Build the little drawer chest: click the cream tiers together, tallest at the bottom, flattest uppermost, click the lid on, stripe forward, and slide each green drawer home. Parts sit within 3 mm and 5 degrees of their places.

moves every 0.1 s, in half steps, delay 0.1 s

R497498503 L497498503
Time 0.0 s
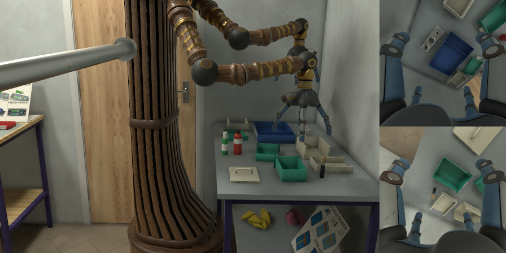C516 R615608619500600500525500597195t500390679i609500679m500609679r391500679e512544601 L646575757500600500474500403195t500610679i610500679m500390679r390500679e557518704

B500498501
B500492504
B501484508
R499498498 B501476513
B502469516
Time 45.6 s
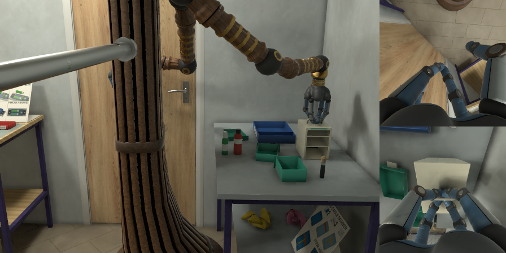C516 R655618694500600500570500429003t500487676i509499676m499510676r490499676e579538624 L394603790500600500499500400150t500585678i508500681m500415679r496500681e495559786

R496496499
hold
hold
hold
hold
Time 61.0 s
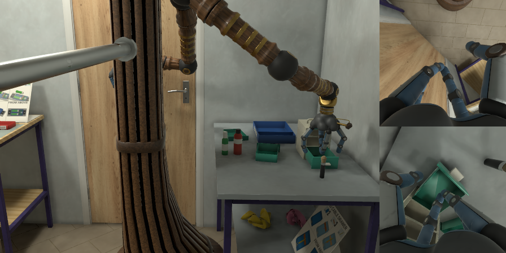C516 R653642654500600505400500503130t500425679i506500682m500575679r494500682e582536582 L395603790500600500499500400150t500585678i508500681m500415679r496500681e495559787

R493490420527500501500e451522409
R494498410531502500500e440528411
R493504412531502500500e438528425
R496518427529500499500
R496534443525500500500
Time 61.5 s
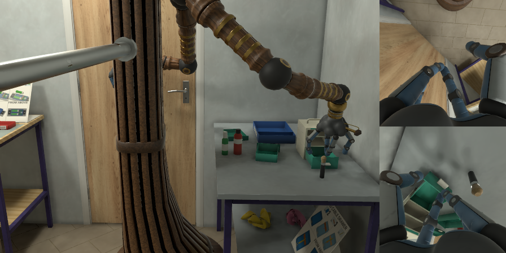C516 R652638635501596528400500504130t500425679i506500682m500575679r494500682e569542558 L395603790500600500499500400150t500585678i508500681m500415679r496500681e495559787

R496544468518500501500
R499544487513502499500
R498540501
R499534506
R498528518
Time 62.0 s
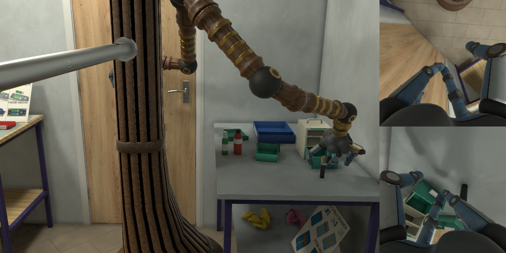C516 R652649628501590543400500504130t500425679i506500682m500575679r494500682e562548558 L395603790500600500499500400150t500585678i508500681m500415679r496500681e495559787

R499522531
R500512539
R501502546
R500498549500500500500e518494525
R500496549
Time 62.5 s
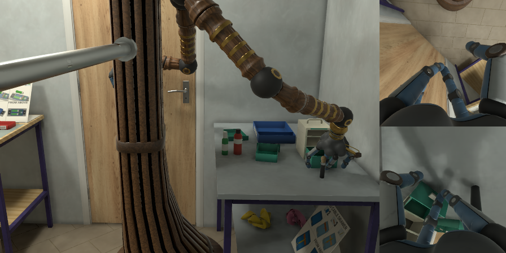C516 R652654636502591542400500504130t500425679i506500682m500575679r494500682e565549565 L395603790500600500499500400150t500585678i508500681m500415679r496500681e495559787

R500492548
R500490548
R500492548
R500496548
R499498543
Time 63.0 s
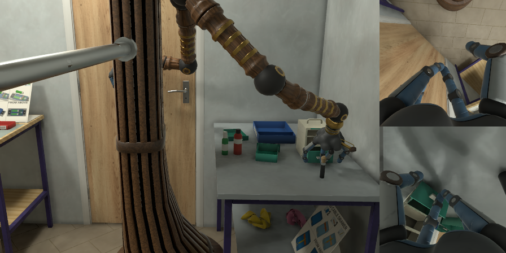C516 R653653651501591542400499504130t500425679i506500682m500575679r494500682e569548572 L395603790500600500499500400150t500585678i508500681m500415679r496500681e495559787

R501498537
R500496531
R498496526
R498498518
R499500512
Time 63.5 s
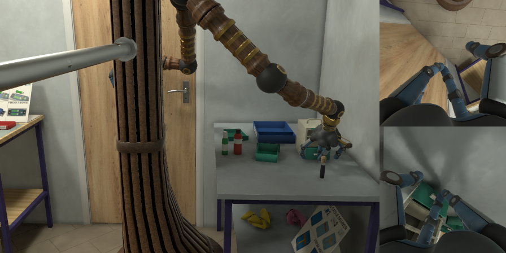C516 R653653661501591542400499504130t500425679i506500682m500575679r494500682e572547579 L395603790500600500499500400150t500585678i508500681m500415679r496500681e495559787

hold
R498498501
hold
hold
R497498481e501496488
R497492464
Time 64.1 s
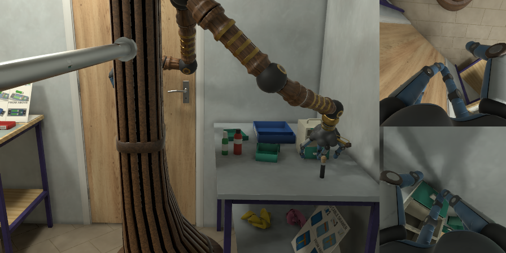C516 R653653663502591542400500504130t500425679i507500682m500575679r495500682e572547580 L395603790500600500499500400150t500585678i508500681m500415679r496500681e495559787

R498474458
R496450468498500500500
R497416479494502500500
R497390489491504502500e515466450
R491378502487506501500e523456456
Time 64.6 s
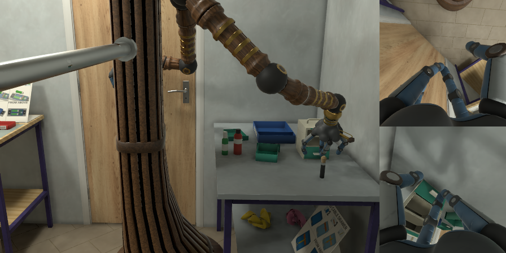C516 R653642655503591540400500505130t500425679i507500682m500575679r494500682e570546569 L395603790500600500499500400150t500585678i508500681m500415679r496500681e495559787

R476380515485506502500e526456469
R450396535484506504500
R427418552484506504500
R409444566484506504500
R398466571484506504500
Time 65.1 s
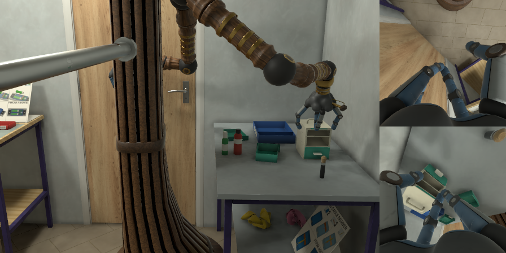C516 R643614661504596528401501512130t500425679i507500682m500575679r494500682e575537561 L395603790500600500499500400150t500585678i508500681m500415679r496500681e495559787

R392484576484506504500
R392496578484508504500
R392510578483508504500
R395520575483506504500e513512580
R405538567484506504500e507516578
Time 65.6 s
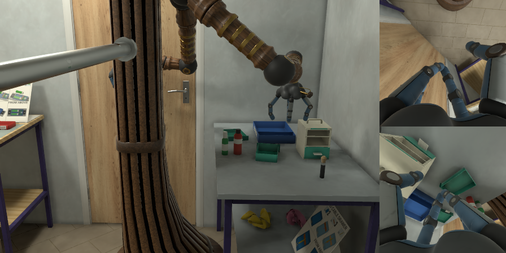C516 R615610681503599513402501520130t500425679i507500682m500575679r494500682e577540574 L395603790500600500499500400150t500585678i508500681m500415679r496500681e495559787

R420556554486506505500
R448576534491504504500
R476588515493504502500
R491586502
R496574499498500500500
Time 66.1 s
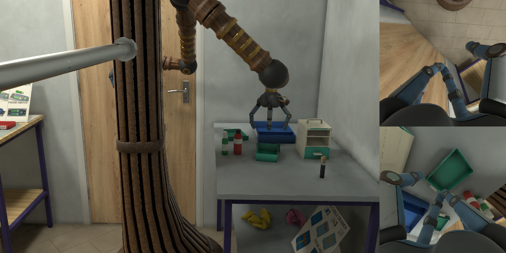C516 R598628694500600501403500525130t500425679i507500682m500575679r494500682e576546591 L395603790500600500499500400150t500585678i508500681m500415679r496500681e495559787

R499554498
R499534498
R499516498
hold
hold
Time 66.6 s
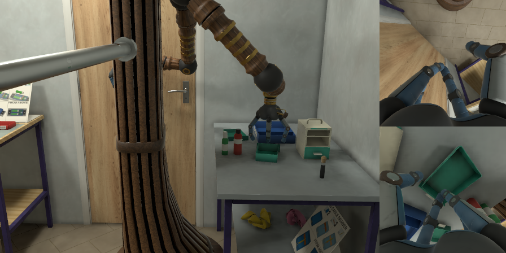C516 R597641694500600499403500525130t500425679i507500682m500575679r494500682e572550595 L395603790500600500499500400150t500585678i508500681m500415679r496500681e495559787

hold
hold
R500516498502502500500t500503500i464500472m500497500r535500473
R501534496t500505500i501500497m500495500r498500497
R499542498t500505500
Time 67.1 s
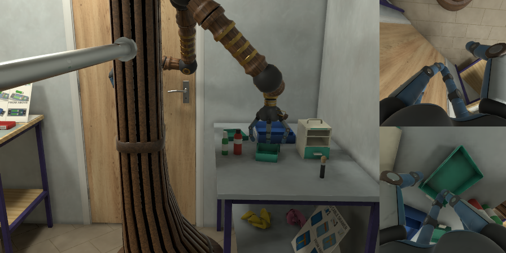C516 R598644694500600500403500525128t500426679i507500682m500574679r494500682e572550595 L395603790500600500499500400150t500585678i508500681m500415679r496500681e495559787

R499544498t500505500i501500497m500495500r498500497
R498536500t500505500m500495500
R498524500t500505500m500495500
R499510498t500505500m500495500
Rt500505500m500495500r501500500
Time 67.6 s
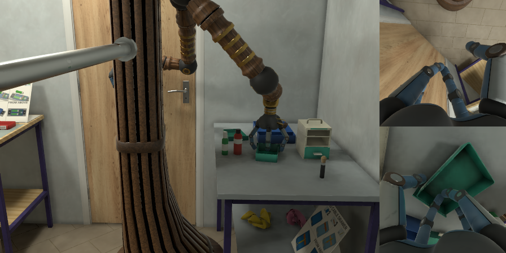C516 R598654694500600500403500525112t500434679i509500679m500566679r491500679e569553598 L395603790500600500499500400150t500585678i508500681m500415679r496500681e495559787

Rt500505500i499500500m500495500
Rt500505500m500495500r502500500
Rt500505500i498500500m500495500
Rt500501500i499500499m500499500r501500499
Rt500513497i481500488m500480496r518500488
Rt500526492i465500472m500461487r534500472
Rt500537486i455500458m500448477r544500458
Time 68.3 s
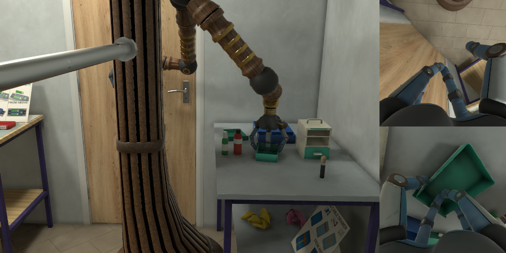C516 R598654693500600500403500525099t500441679i507500678m500560679r493500678e569553598 L395603790500600500499500400150t500585678i508500681m500415679r496500681e495559787

Rm500450478r544501460
Rt500537486i455500459m500450478r544501460
hold
R498496500
R498478500
R499452498500502500500e515484489
R499422498500510500500
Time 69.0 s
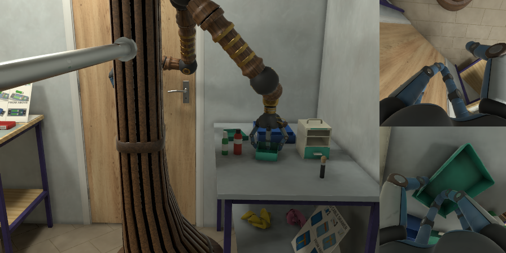C516 R598651694500600500403500526097t500442678i506501678m500559678r494500677e569552597 L395603790500600500499500400150t500585678i508500681m500415679r496500681e495559787

R499398498500520500500
R499390498500536500500
R498390500500548502500
R499396498500556502500
R501402496500558502500
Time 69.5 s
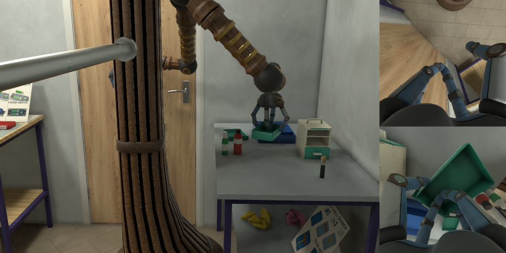C516 R598623693501600501416500554097t500442678i506501678m500559678r494500677e572550592 L395603790500600500499500400150t500585678i508500681m500415679r496500681e495559787

R504404493500560502500e506496508
R510406486498560501500
R520410476498560501500e521480499
R531416468500560502500e542454482
R544426457500560500500e557432463
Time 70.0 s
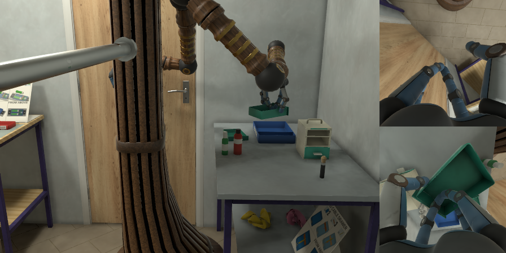C516 R602598690501600501458500591097t500442678i506501678m500559678r494500677e573548591 L395603790500600500499500400150t500585678i508500681m500415679r496500681e495559787

R552438447500558502500e557424453
R561452439500558502500e550422447
R566466436500560502500e534438449
R568478435500560502500e510472459
R567488432500560502500e493498469
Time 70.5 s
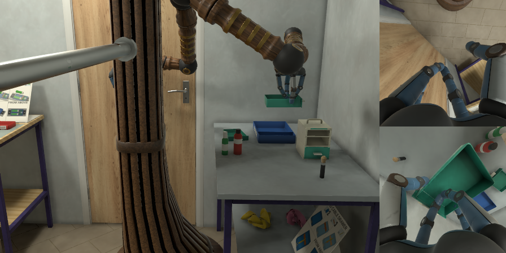C516 R618585675501600500513500599097t500442678i506501678m500559678r494500677e586530578 L395603790500600500499500400150t500585678i508500681m500415679r496500681e495559787

R567494432500558500500e488506472
R568502433500558500500e487506476
R568508433500558500500e488508483
R567514432499558498500e489508485
R564526436499558498500e488512491
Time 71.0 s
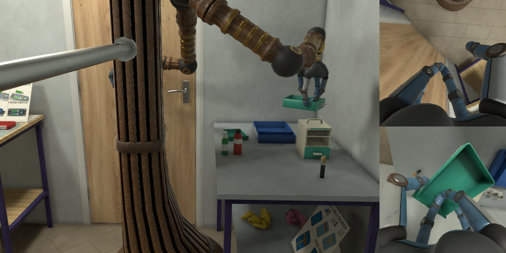C516 R635585659500600500560500580097t500442678i506501678m499559678r494500677e583532570 L395603790500600500499500400150t500585678i508500681m500415679r496500681e495559787

R561538439499560498500e486516497
R550554449500560498500e484522504
R539570460500558498500e483528510
R525584475499558498500e479536519
R509594488499556498500e475540527
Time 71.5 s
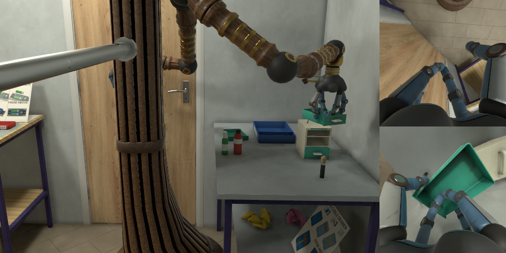C516 R652600643499600500595501530097t500442678i506501678m499559678r494500677e579537570 L395603790500600500499500400150t500585678i508500681m500415679r496500681e495559787

R501604496499546498500e472540530
R498608500499536498500e470542536
R495598503500520498500e475538535
R495582505501508496500e483526527
R499558506
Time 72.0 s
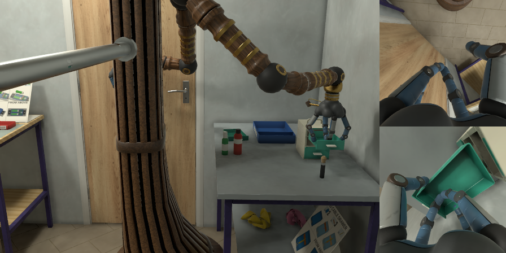C516 R652628643499600499600501496097t500442678i506501678m499559678r494500677e572547578 L395603790500600500499500400150t500585678i508500681m500415679r496500681e495559787

R497538505
R497516503
R498504501
hold
hold
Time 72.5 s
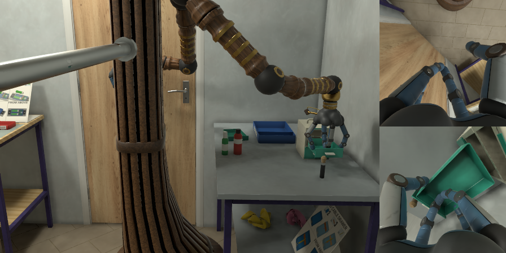C516 R653635644500600499600500495097t500442678i506501678m499559678r494500677e571549581 L395603790500600500499500400150t500585678i508500681m500415679r496500681e495559787

R497498503
R496498509502498499500
R497498512
R497498512
R499498514
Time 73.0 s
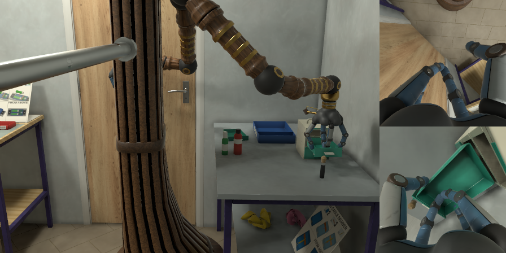C516 R652635646501600500600499496097t500442678i506501678m499559678r494500677e570550582 L395603790500600500499500400150t500585678i508500681m500415679r496500681e495559787

R500498515m501449478
R499498518502500500500
R499500522504500501500
R499502522504500499500
R499504522506500500500
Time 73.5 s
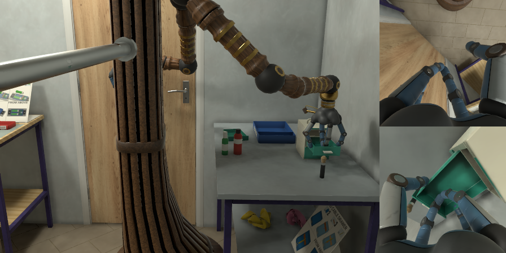C516 R653636652500600502600500496097t500442678i506501678m500559678r494500677e572549585 L395603790500600500499500400150t500585678i508500681m500415679r496500681e495559787

R499504520508500500500
R499502518506500500500
R498500510504500499500
R497498503
hold
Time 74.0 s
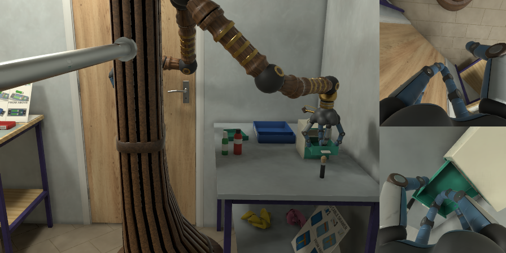C516 R653637657500600506600500496097t500442678i506501678m500559678r494500677e572549588 L395603790500600500499500400150t500585678i508500681m500415679r496500681e495559787

hold
Rt500509498m500476494
Rt500471499m500519501
Rt500469499m500520501
Rt500467498m502520501
Rt500495500m501511499
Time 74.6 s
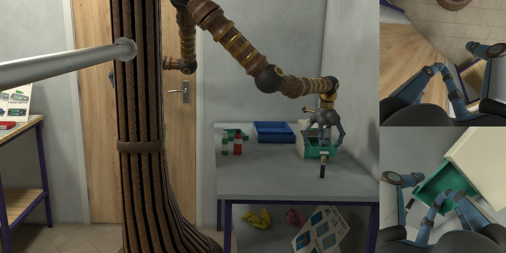C516 R653637657500600507600500496129t500421678i506501678m500569680r494500677e572549588 L395603790500600500499500400150t500585678i508500681m500415679r496500681e495559787

Rt500511501m500501499
Rt500515502m499497500
Rt500510501m499496500
hold
Rt500502500
